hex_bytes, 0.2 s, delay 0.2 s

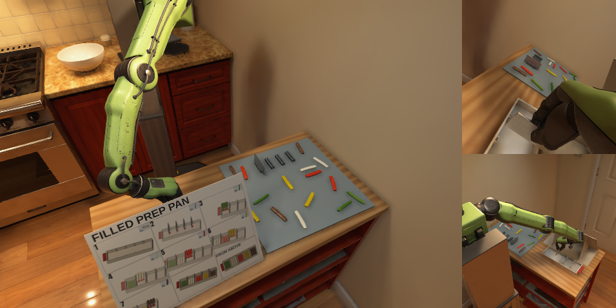R -207 707 519, 5 100 8, 91 -7 41, 0, tips 14 39 124, 23 53 125, 6 53 125, -10 43 56. Base. Camera 830, -1 69 72, 100 1 0

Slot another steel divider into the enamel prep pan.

7E67EB8E4800800800FF7800800800800800800800800800800800800800800800
